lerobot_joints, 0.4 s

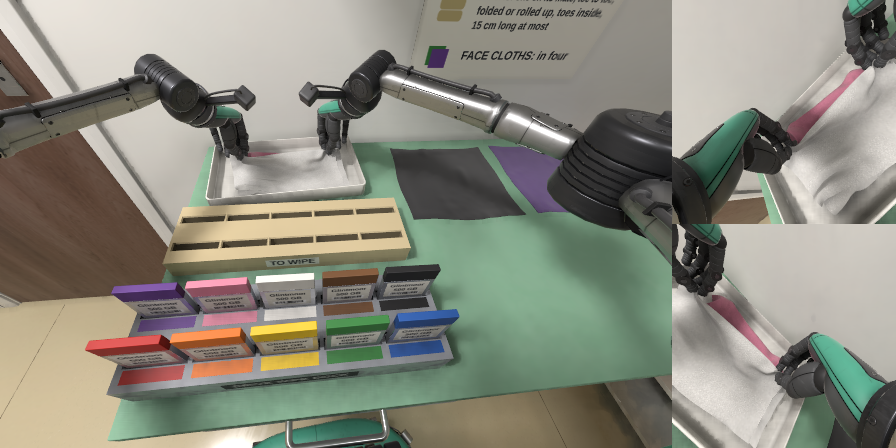R joints 95 30 -86 69 69 -54 30, 702 -102 851, -1 6 -100, 96 26 0, 0, tips 16 43 123, 21 57 125, 4 57 125, -13 51 122, -27 53 110. L joints 98 29 -91 70 71 -52 33, 702 99 851, -1 -4 -100, -97 25 0, 0, tips 16 -45 122, 23 -56 125, 5 -54 124, -13 -51 122, -27 -53 109. Torso joints 178. Base. Head -10 38. Camera 174 -15 1217, 63 -14 -77, -17 -98 4
{"right_j1.pos": 94.7, "right_j2.pos": 29.8, "right_j3.pos": -85.7, "right_j4.pos": 69.4, "right_j5.pos": 69.1, "right_j6.pos": -53.7, "right_j7.pos": 30.3, "right_grip.pos": 0, "right_thumb_x.pos": 16.1, "right_thumb_y.pos": 42.6, "right_thumb_z.pos": 123.0, "right_index_x.pos": 20.9, "right_index_y.pos": 57.3, "right_index_z.pos": 125.3, "right_middle_x.pos": 3.9, "right_middle_y.pos": 56.7, "right_middle_z.pos": 124.6, "right_ring_x.pos": -12.7, "right_ring_y.pos": 51.1, "right_ring_z.pos": 121.7, "right_little_x.pos": -27.1, "right_little_y.pos": 53.0, "right_little_z.pos": 109.6, "left_j1.pos": 98.2, "left_j2.pos": 29.2, "left_j3.pos": -91.4, "left_j4.pos": 69.5, "left_j5.pos": 70.7, "left_j6.pos": -52.1, "left_j7.pos": 33.4, "left_grip.pos": 0, "left_thumb_x.pos": 16.0, "left_thumb_y.pos": -45.4, "left_thumb_z.pos": 121.7, "left_index_x.pos": 22.9, "left_index_y.pos": -55.8, "left_index_z.pos": 125.3, "left_middle_x.pos": 4.6, "left_middle_y.pos": -54.5, "left_middle_z.pos": 123.9, "left_ring_x.pos": -12.8, "left_ring_y.pos": -51.1, "left_ring_z.pos": 121.9, "left_little_x.pos": -27.4, "left_little_y.pos": -53.0, "left_little_z.pos": 109.5, "t1.pos": 178.0, "forward.pos": 0.0, "left.pos": 0.0, "turn_left.pos": 0.0, "pan.pos": -10.0, "tilt.pos": 38.1}

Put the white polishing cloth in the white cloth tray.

{"right_j1.pos": 94.0, "right_j2.pos": 28.0, "right_j3.pos": -85.5, "right_j4.pos": 66.0, "right_j5.pos": 69.3, "right_j6.pos": -52.5, "right_j7.pos": 28.6, "right_grip.pos": 0, "right_thumb_x.pos": 19.0, "right_thumb_y.pos": 68.6, "right_thumb_z.pos": 109.9, "right_index_x.pos": 19.9, "right_index_y.pos": 40.2, "right_index_z.pos": 118.3, "right_middle_x.pos": 4.4, "right_middle_y.pos": 48.9, "right_middle_z.pos": 120.9, "right_ring_x.pos": -12.8, "right_ring_y.pos": 51.0, "right_ring_z.pos": 121.7, "right_little_x.pos": -27.0, "right_little_y.pos": 53.0, "right_little_z.pos": 109.6, "left_j1.pos": 97.3, "left_j2.pos": 27.4, "left_j3.pos": -91.1, "left_j4.pos": 66.1, "left_j5.pos": 71.0, "left_j6.pos": -50.9, "left_j7.pos": 31.7, "left_grip.pos": 0, "left_thumb_x.pos": 18.4, "left_thumb_y.pos": -67.8, "left_thumb_z.pos": 109.8, "left_index_x.pos": 20.3, "left_index_y.pos": -39.4, "left_index_z.pos": 118.1, "left_middle_x.pos": 4.2, "left_middle_y.pos": -49.4, "left_middle_z.pos": 121.8, "left_ring_x.pos": -12.8, "left_ring_y.pos": -51.8, "left_ring_z.pos": 121.9, "left_little_x.pos": -27.4, "left_little_y.pos": -53.7, "left_little_z.pos": 109.4, "t1.pos": 178.1, "forward.pos": 0.0, "left.pos": 0.0, "turn_left.pos": 0.0, "pan.pos": -10.1, "tilt.pos": 38.1}
